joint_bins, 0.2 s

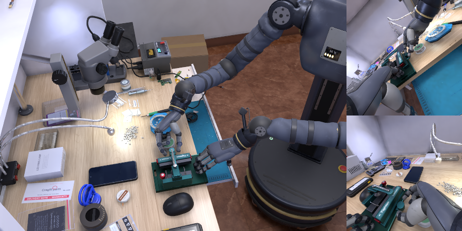R joints 12 31 6 96 39 -54 51, 615 -364 41, 45 56 -69, 79 -62 1, 20, tips 15 23 124, 15 71 125, 6 44 75, -10 40 66, -22 39 60. L joints 68 -5 -88 65 42 -43 37, 572 -220 16, 14 -14 -98, -67 72 -19, 96, tips 15 12 123, 21 -106 124, 4 -107 125, -13 -107 122, -28 -104 102. Torso joints 591. Camera 1154 74 923, -55 -43 -71, -57 82 -5

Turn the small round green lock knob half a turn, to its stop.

127 126 127 130 125 129 129 41 128 129 128 128 127 128 128 128 128 128 128 128 128 128 128 128 128 128 128 128 128 128 235 128 128 128 128 128 128 128 128 128 128 128 128 128 128 128 128
